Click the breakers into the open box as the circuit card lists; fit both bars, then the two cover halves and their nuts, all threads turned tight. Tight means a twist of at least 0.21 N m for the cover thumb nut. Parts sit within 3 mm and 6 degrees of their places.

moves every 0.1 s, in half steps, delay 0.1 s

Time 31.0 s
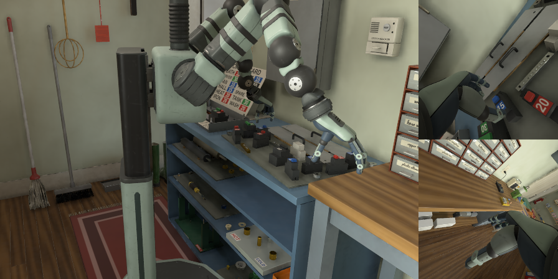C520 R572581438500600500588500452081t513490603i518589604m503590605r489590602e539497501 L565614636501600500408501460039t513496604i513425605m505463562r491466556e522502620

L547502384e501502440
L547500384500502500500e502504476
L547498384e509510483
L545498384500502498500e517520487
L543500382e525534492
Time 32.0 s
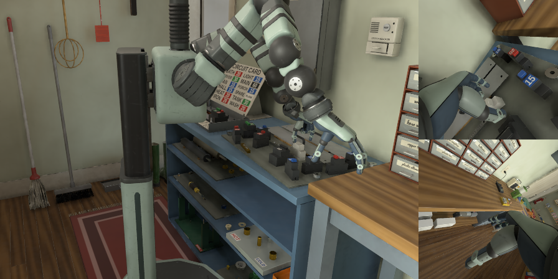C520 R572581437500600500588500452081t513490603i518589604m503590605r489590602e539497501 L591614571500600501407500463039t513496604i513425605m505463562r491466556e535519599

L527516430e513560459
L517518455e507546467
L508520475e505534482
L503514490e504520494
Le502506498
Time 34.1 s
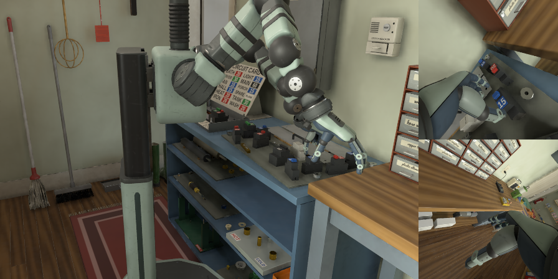C520 R572581438500600500588500452081t513490603i518589604m503590605r489590602e539496501 L596620556500600501407501463036t513494604i513427605m505463562r491466556e540539590

L498532502t500496500i500505500
L498528504t500496500i500505500
L496520502t500496500i500505500
L496512500t500501500i500505500
L498504500t500501500i500501500
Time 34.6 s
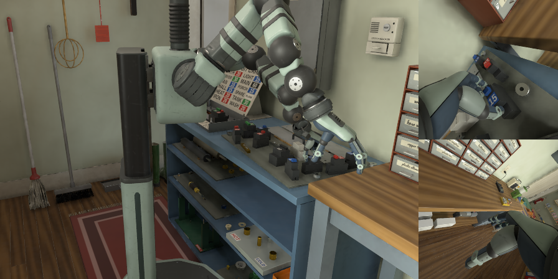C520 R572581438500600500588500452081t513490603i518589604m503590605r489590602e539496501 L596627556500600501407501463028t513489604i513434605m505463562r491466556e540544590

Lt501485498i502515497m500500499r500500499
Lt503468492i504529491m500500497r500500497
Lt504459485i506539483
Lm500500497
Lt504459484i505539482m500500497r500500498
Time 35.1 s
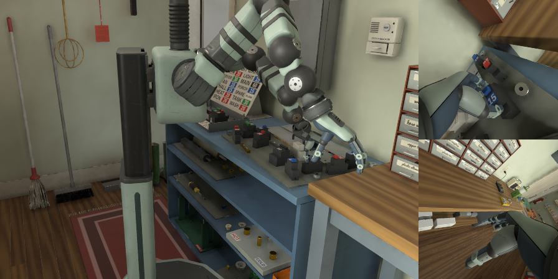C520 R572581438500600500588500452081t513490603i518589604m503590605r489590602e539496501 L596627556500600501407501463024t513487604i514437605m505463560r491466553e540544590

Lt504466489i505534487r500500498
Lt503474493i504527492m500500497r500500498
Lt502481496i503520495r500500498
L498498502t502476495i503524494m500500498r500500498
L498482504t502472492i502528491m500500498r500499498
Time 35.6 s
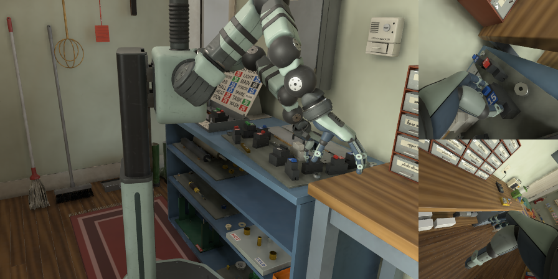C520 R572581438500600500588500452081t513490603i518589604m503590605r489590602e539496501 L596627556500600501407501463024t513487604i514436605m505463556r491466551e540544590

L495460510t501479496i501521495m500500498r500499498
L486436531t501480496i502520496r500499498
L478422556t502478495i504522495m500499498
L466430585t502473493i505526492m500499499r500499499
L458450606t502469491i505530490r500499499e482426598
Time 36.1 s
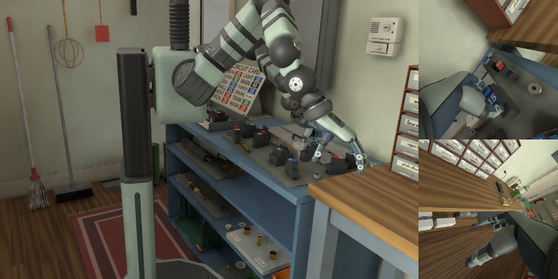C520 R572581437500600500588500452081t513490603i518589604m503590605r489590602e539496501 L594615562500600501407501463025t513487604i512437605m505463553r491465548e540533598

L455470616t502466489i504533487e474436602
L455486618500498500500t504462486i503537484
L455494618t506459484i503540481
L453498620
L453500620
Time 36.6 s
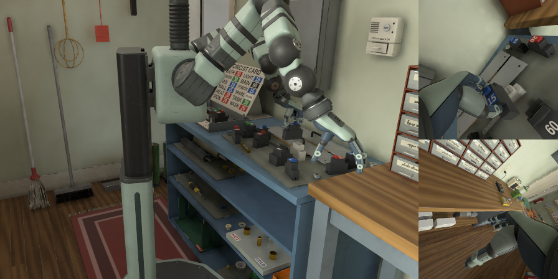C520 R572581438500600500588500452081t513490603i518589604m503590605r489590602e539496501 L582607594501600501407501462024t511486604i514437605m505462553r491464547e533519627

L451500620500498500500e435496615
L449498620
L449498620
L449500620500498500500
L447500618
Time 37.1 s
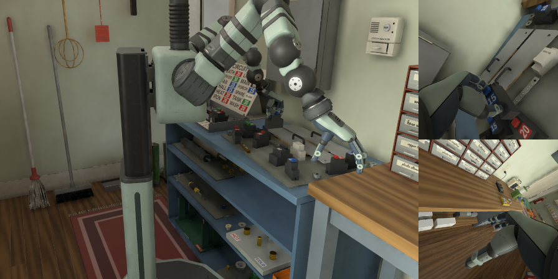C520 R572581438500600500588500452081t513490603i518589604m503590605r489590602e539496501 L568606630500600501408501461024t512486604i513437605m505462553r491464547e508521665

L445498617500498502500e366548589
L441498617e359568573
L437500615502498502500t507459483e358584555
L437500613502498504500e366602534
L434500611500498504500e381620513
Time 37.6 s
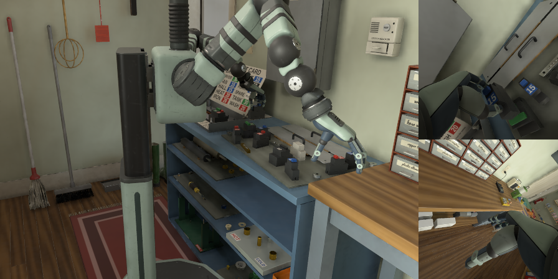C520 R572581438500600500588500452081t513490603i518589604m503590605r489590602e539496501 L554605659500600500408500460024t512486604i513437605m505462553r491464547e477536681

L432502608498498504500e405620495
L428502608498498504500e423590484
L424502606500498506500e436550481
L420500609500498506500e446520482
L422498606500498506500e453496486
